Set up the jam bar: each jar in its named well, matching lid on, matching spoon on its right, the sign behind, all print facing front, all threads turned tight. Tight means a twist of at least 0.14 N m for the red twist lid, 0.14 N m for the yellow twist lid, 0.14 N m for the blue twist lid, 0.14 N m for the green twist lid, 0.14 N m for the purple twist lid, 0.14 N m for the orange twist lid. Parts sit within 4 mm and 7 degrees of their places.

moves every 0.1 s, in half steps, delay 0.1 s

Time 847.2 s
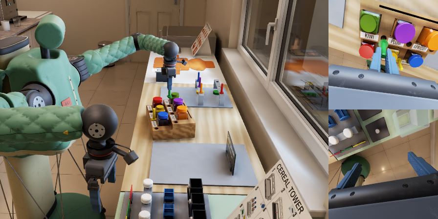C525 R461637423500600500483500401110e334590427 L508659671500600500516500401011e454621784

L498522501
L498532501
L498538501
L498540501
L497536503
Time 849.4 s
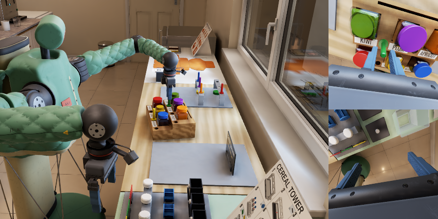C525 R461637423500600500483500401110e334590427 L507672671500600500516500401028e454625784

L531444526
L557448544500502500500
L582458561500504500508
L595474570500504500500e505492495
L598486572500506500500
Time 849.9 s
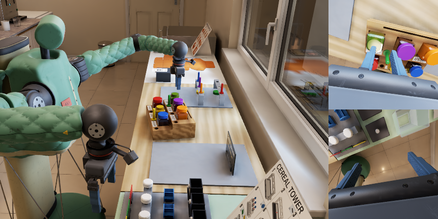C525 R461637423500600500483500401110e334590427 L522660681499600500514500401036e453623784

L598494571500508498500
L596498570500510498500
L598500572500510498500
L596500570500508498500e530496478
L598502571500508498500e533492475
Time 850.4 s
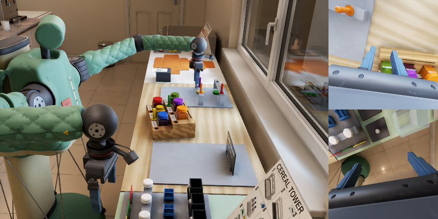C525 R461637423500600500483500401110e334590427 L550659700499600500507500400036e455623783

L600500573500508498500
L598500571502508499500
L598500571502508499500
L595504568500506498500
L590508564500504498500e549494456
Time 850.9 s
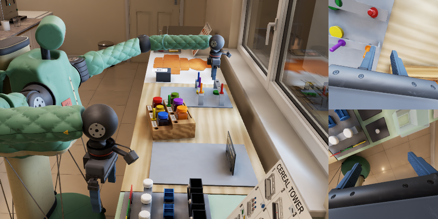C525 R461637423500600500483500401110e334590427 L577660719499600500500500400036e464622776

L574518552e545500459
L549528534e534510469
L524532520e519514482
L507524506
L500514502
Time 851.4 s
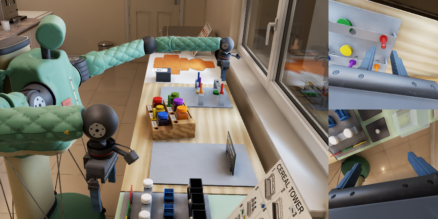C525 R461637423500600500483500401110e334590427 L591666730499600500498500400036e472623769

hold
L498500500
hold
hold
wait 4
L496506499
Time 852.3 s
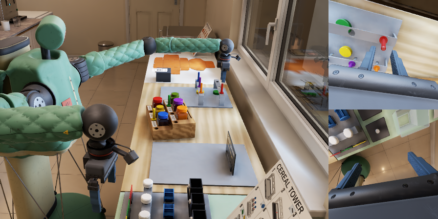C525 R461637423500600500483500401110e334590427 L592668729500600500498500400036e472624769

L496518499
L498532500
L498536501
L498530501
L498518501500500500464
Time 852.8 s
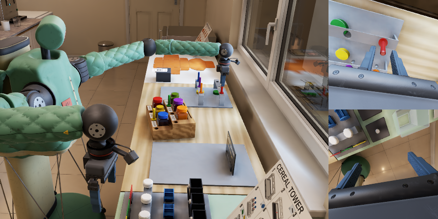C525 R461637423500600500483500401110e334590427 L591675729499600500498500400036e472626770

L498506501
hold
hold
hold
hold
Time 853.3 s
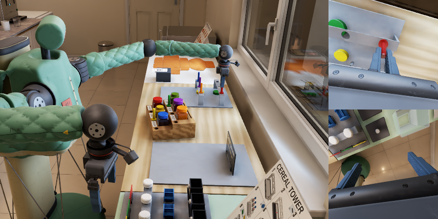C525 R461637423500600500483500401110e334590427 L591677729499600500498500400011e471627770

L500496500
L500482500
L498462501
L498430501e509474488
L494404499e510464486
L478392489e502466492
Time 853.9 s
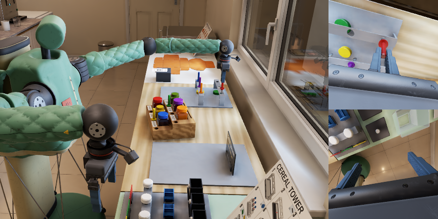C525 R461637423500600500483500401110e334590427 L591666729500600500498500400011e472624769

L458398478e491470502
L431414463e478474515
L405436449500498500500
L394456444500496500500
L391466439498494501500
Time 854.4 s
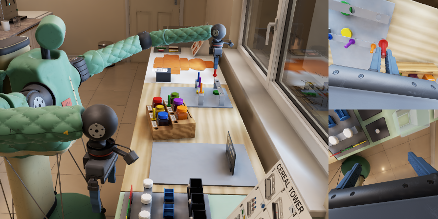C525 R461637423500600500483500401110e334590427 L574643719501600501499501400011e465616774

L390476437498494501500
L386484436500492502500e470496522
L386488436500492502500
L380490433498492501500
L384496435497492503500
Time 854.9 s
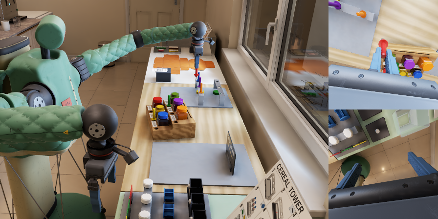C525 R461637423500600500483500401110e334590427 L544638701501600501506501400011e454616783

L384496436498492501500
L384500436500492502500e488494507
L384504436500492502500e490492506
L386508436498494501500e498496500
L384516435498494501500e500498500
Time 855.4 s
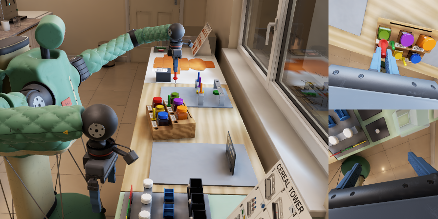C525 R461637423500600500483500401110e334590427 L512638683501600501513501401011e448616787

L388526436e507498496
L391542439500496502500e512498493
L413564453
L434582466
L463588481
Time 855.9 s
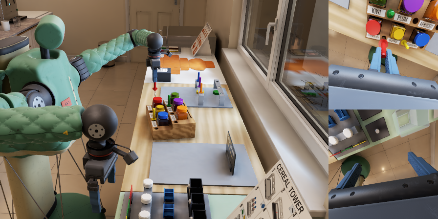C525 R461637422500600500483500401110e334590427 L486650668501600501516501401011e449616786

L489578495498500501500
L498558501
L498536501
L498514501
hold
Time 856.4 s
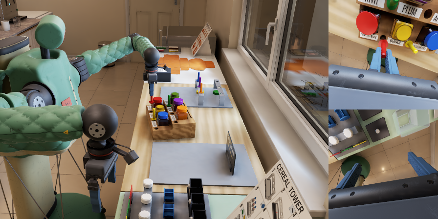C525 R461637423500600500483500401110e334590427 L483667666500600500516500401011e449623787

hold
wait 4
L499498504
hold
hold
hold
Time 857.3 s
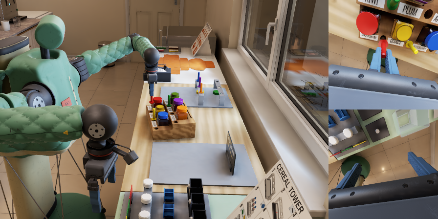C525 R461637423500600500483500401110e334590427 L483667666500600500516500401011e449623787

L498504501
L498510501
L498522501
L498532501e505508497
L498538501e505508497
L498540501e504512499
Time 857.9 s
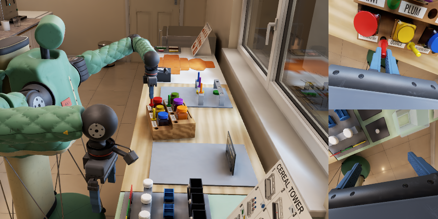C525 R461637423500600500483500401110e334590427 L483672666500600500516500401011e449624787

L498536501e504512499
L498528501
L500518502
L500510502
hold
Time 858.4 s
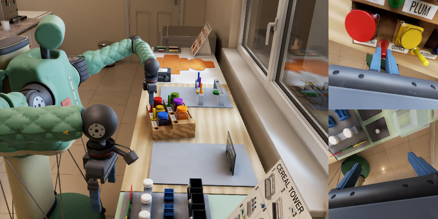C525 R461637423500600500483500401110e334590427 L483681666500600500516500401011e449627787

hold
L500498502
hold
hold
L498498501
L498498501500500500517
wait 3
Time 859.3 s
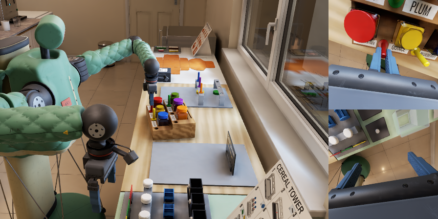C525 R461637423500600500483500401110e334590427 L483681666500600500516500401011e449627787

hold
hold
L498494501
L497480503
L506460510
L525436524
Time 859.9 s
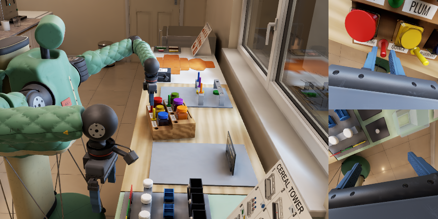C525 R461637423500600500483500401110e334590427 L483679666500600500516500401028e449626787

L548424542500502500508
L573434565
L588454578500504500500
L596470582500508500500e481496510
L599482585500510498500
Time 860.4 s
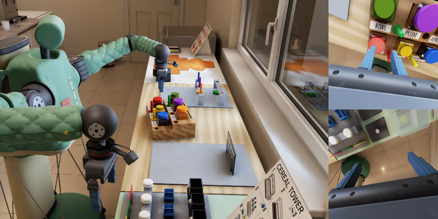C525 R461637423500600500483500401110e334590427 L498663679499600500514500401036e442625791

L601488587500510498500
L603494588500510498500
L601496586502510499500
L601498587502510499500
L601500586500510498500e524498487
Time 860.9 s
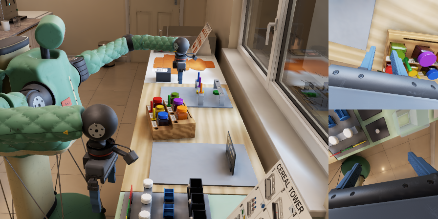C525 R461637423500600500483500401110e334590427 L526660702499600500505500400036e440625792

L599500585500508498500e528494484
L598500583502506499500e533494481
L591508577e536498480
L571520558500502498500e531504483
L546530540e522502487
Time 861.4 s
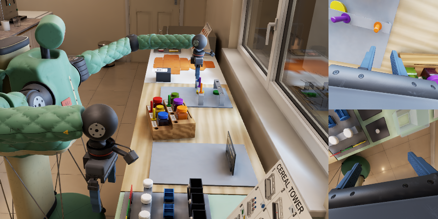C525 R461637423500600500483500401110e334590427 L553661725499600500498500400036e446625789

L520532521e512506493
L505522505
hold
L498504500
hold
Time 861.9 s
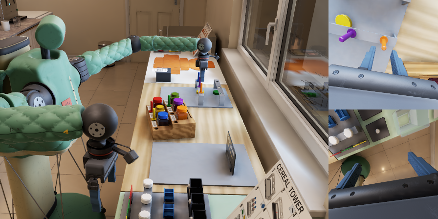C525 R461637423500600500483500401110e334590427 L559667730500600500498500400036e447626788

hold
hold
hold
L496496499
hold
L498498500
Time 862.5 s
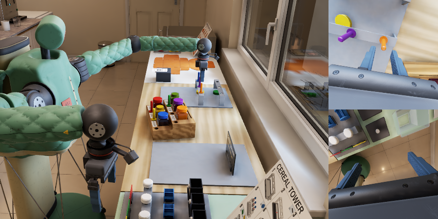C525 R461637423500600500483500401110e334590427 L559667730500600500498500400036e447626788

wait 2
L500506500
L500518500
L500532500
L498538501
L498530501
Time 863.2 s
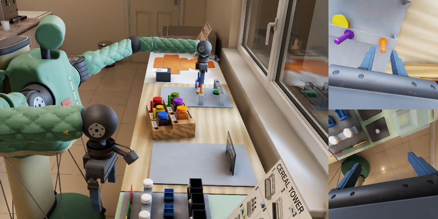C525 R461637423500600500483500401110e334590427 L559672730500600500498500400036e448627788

L498518501500500500464
hold
hold
hold
hold
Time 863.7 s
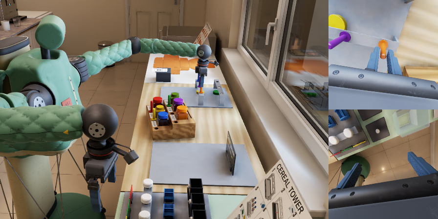C525 R461637423500600500483500401110e334590427 L559677730500600500498500400012e447629788

L500498502
L500496502
L498484500
L498464500
L498432500
L497408497e515474489
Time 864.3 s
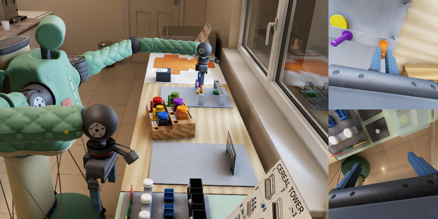C525 R461637423500600500483500401110e334590427 L559672730500600500498500400011e447628788

L488402474e520470486
L476404447e523468483
L466420418500498500500
L458438400500496500500
L452454388500494500500
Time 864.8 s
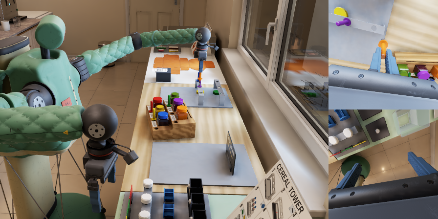C525 R461637423500600500483500401110e334590427 L554648716500600500499500400011e451621786

L451466386500494502500e540476468
L451474384500494502500
L450476381498492500500
L450482381498492500500
L450484381498492501500e552478453
